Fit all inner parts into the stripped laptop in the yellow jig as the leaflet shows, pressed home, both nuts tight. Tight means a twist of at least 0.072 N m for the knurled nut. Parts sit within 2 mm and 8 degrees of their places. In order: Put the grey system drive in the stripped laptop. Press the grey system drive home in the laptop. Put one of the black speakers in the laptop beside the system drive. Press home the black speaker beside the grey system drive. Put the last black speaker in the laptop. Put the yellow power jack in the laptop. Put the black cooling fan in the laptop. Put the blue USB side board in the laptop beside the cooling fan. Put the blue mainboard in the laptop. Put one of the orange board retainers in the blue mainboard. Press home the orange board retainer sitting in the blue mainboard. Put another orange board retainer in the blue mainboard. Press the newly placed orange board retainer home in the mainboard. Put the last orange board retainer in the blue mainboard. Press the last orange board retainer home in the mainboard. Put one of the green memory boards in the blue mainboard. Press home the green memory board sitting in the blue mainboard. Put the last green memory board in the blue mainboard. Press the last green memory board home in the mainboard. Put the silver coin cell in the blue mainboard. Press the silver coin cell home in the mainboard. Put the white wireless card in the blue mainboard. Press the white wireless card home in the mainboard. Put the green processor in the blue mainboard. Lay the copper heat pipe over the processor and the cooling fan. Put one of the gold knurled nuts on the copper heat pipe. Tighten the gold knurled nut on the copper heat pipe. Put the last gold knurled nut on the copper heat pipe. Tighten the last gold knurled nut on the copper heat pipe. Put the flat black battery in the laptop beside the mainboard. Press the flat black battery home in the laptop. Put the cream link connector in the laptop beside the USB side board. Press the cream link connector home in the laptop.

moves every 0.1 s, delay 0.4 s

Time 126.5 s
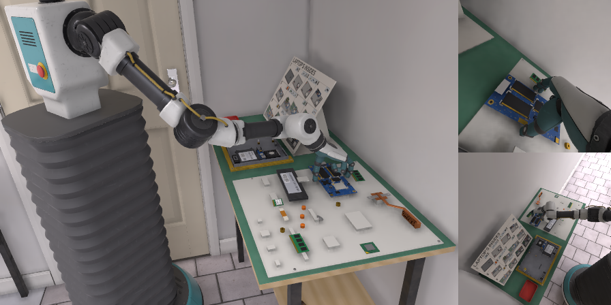C527 R574653503501600501598499518089t515495624i523599626m506599625r490540566l479539559e473589473

hold
Rm500495500
Rt500504501i501500500m500499500
Rt500508501i500498500m500497500r500500499l500500499
Rt500513501i500495501m500495500r500500497l500500497
Rt500514501
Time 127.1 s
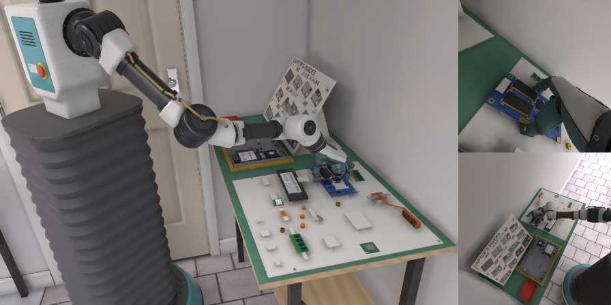C527 R574653502501600501598498518082t516498624i524595625m506596625r490540566l479539559e473589473

Rt500514501i499494501m500493500r500500497
Rr500500497l501501498
Ri499493500l501501498
Rr500500497l501501498
Rr500500497l500500498
hold
Ri500495501r500501497l500500498
hold
